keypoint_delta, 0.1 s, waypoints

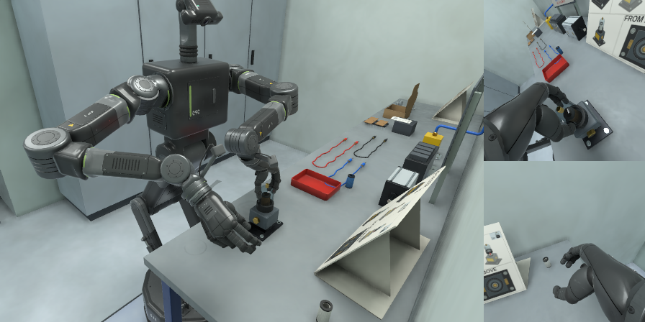R 47 466 540, 70 69 18, 25 1 -97, 48, tips 15 15 124, 24 78 125, 6 78 125, -10 40 66, -22 39 60. L 106 517 804, 1 100 -1, -73 0 -68, 42, tips 15 -19 124, 24 -76 126, 5 -74 125, -10 -43 56, -22 -42 51. Base. Camera 1516, 3 46 89, 100 -6 0

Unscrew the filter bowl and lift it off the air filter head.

R500501499501499501500499501t500500500i500499500m500500500r500499500l501500500 L502499498492501500502501503t500501500i500499500m500499500r500501500l501500500 B500500500
